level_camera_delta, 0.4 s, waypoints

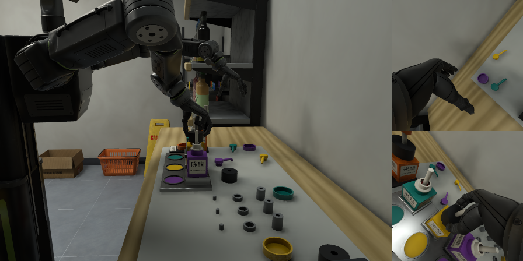R 1 219 856, -1 100 0, 96 1 27, 41, tips 14 12 104, 20 66 106, 5 66 105, -8 36 47, -18 36 42. L 145 125 1131, 1 100 0, -98 1 19, 81, tips 13 10 103, 18 -89 104, 3 -90 105, -11 -90 102, -24 -88 86. Base. Camera 1217, 0 24 97, 100 0 0

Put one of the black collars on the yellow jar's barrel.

R501501499498614500485t500514498i499493499m500493499r500500500l500500500 L500500501 B500500500
